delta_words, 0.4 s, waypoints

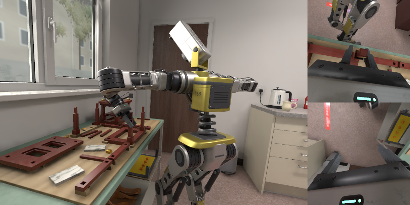R 458 112 1208, 0 100 0, -98 0 -21, 110. L -103 225 770, 63 76 -15, -24 0 -97, 34. Base. Camera 357, 1 13 99, 100 -5 0

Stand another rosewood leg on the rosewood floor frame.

R right 0 L up 20 tipaway 0 B500500500
